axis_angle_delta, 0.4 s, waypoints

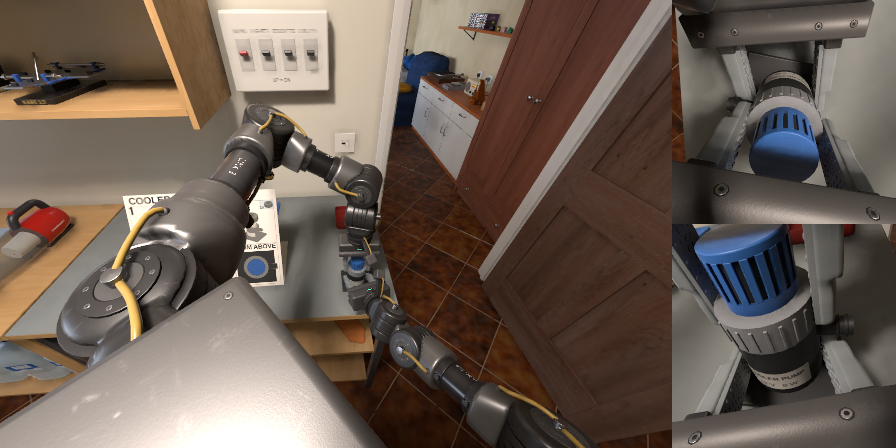R 475 342 23, 41 83 -37, 90 -44 0, 57. L 476 344 73, 1 0 -100, -73 68 0, 57. Base. Head 46 42. Camera 109 60 664, 52 53 -67, 71 -70 0

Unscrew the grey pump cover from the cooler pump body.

right position: 0.0 0.0 0.0; rotation: 0.13 0.11 -0.99 0.1; gripper: 4.7
left position: 0.0 -0.1 0.1; rotation: 0.00 0.00 1.00 19.3; gripper: 4.7
base: 0.0 0.0 0.0
head: -0.1 0.0
